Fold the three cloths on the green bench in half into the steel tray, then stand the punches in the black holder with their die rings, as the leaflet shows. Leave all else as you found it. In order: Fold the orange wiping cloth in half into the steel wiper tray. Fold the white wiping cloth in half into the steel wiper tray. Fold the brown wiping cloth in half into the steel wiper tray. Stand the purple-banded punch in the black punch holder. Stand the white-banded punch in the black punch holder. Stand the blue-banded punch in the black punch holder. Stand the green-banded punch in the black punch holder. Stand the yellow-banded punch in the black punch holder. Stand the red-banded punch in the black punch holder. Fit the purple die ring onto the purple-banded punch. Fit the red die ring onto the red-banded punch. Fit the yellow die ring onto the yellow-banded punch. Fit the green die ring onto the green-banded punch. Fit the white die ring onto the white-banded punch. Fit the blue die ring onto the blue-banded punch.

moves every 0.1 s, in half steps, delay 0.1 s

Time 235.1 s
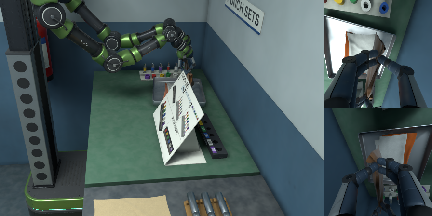C531 R545692675519598500402519499000t500493643i512506644m488506644e441663639 L545692720519598504597481516000t500507642i512493644m488493644e434666717

R558506483501500494500 L556506485
R554504483 L550506484
R546504484 L541504486500500496500
R531502487 L527502488
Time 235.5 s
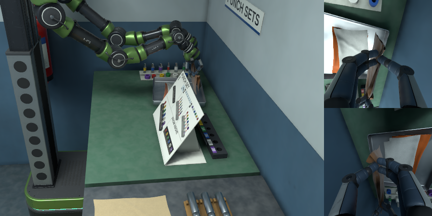C531 R555694673521598500402521499000t500493643i512506644m488506644e447657639 L555693717521598504596479516000t500507642i512493644m488493644e441659716

hold
hold
hold
L498498500
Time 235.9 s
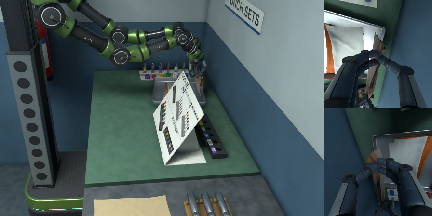C531 R559694672522598500402522499000t500493643i512506644m488506644e449654639 L559694716522597504596478516000t500507642i512493644m488493644e443656716

L498498500
hold
hold
hold
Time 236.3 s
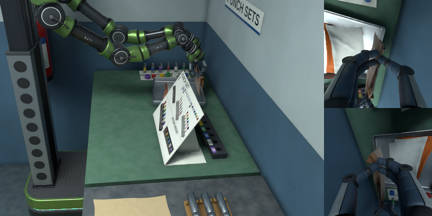C531 R559694672522598500403522499000t500493643i512506644m488506644e449654639 L559694716522597504596477516000t500507642i512493644m488493644e443656716

hold
hold
hold
hold
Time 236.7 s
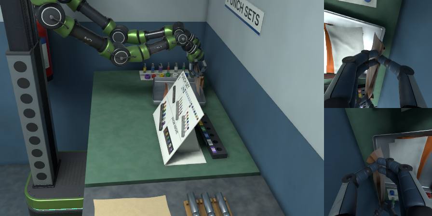C531 R559694672522597500403522499000t500493643i512506644m488506644e449654639 L559694716522597504596477516000t500507642i512493644m488493644e443656716

hold
hold
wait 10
R496504500500500498500 L498504500500500498500
R496510500500500496500 L496510500
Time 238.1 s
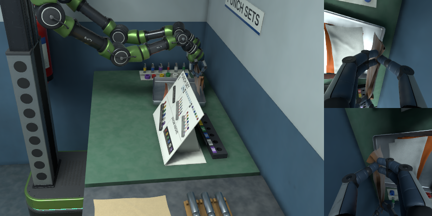C531 R559694672522597500403522499000t500493643i512506644m488506644e449654639 L559694716522597504596477516000t500507642i512493644m488493644e443656716

R496516500 L496516500500500496500
R496518498500500496500 L496518500
R494522497501502494500 L496522500503500494500
R494524497 L494524499503500494500
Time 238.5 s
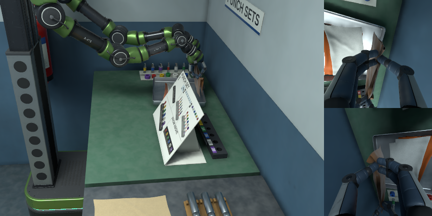C531 R559697672524597500403524499000t500493643i512506644m488506644e448655638 L559697716524597504596476516000t500507642i512493644m488493644e442657716

R492524497501500494500 L492526497503500494500
R492526497501500494500 L492524497501500494500
R490528497501500494500 L492526497501500494500
R490528497501500492500 L490528499501500494500
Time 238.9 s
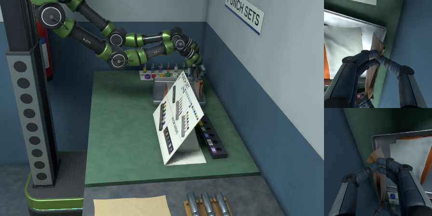C531 R558701671527596500404527500000t500493642i512506644m488506644e446658638 L558701715527596505595473515000t500507642i512493644m488493644e440660715

R488528497 L488530499501502494500
R486530497501500494500 L486530499501502494500
R482530496499500494500 L482532498501502494500
R480530498499500494500 L480528500501502494500
